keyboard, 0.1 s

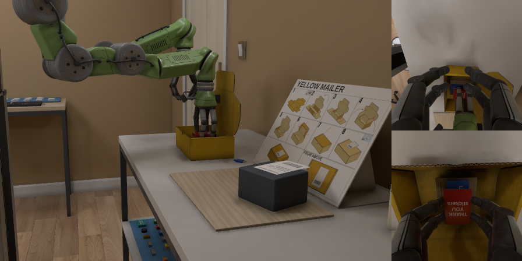R 33 272 1423, -1 100 0, -24 0 97, 47, tips 19 -29 146, 18 34 146, -18 33 146, -18 -30 146. L -41 161 1579, 2 100 -8, 96 0 28, 28, tips 19 22 146, 18 -22 146, -18 -22 146, -18 22 147. Base. Camera 1123, 0 18 98, 100 0 0

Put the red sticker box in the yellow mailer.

R> a1 f5 w1 x15 L> x1
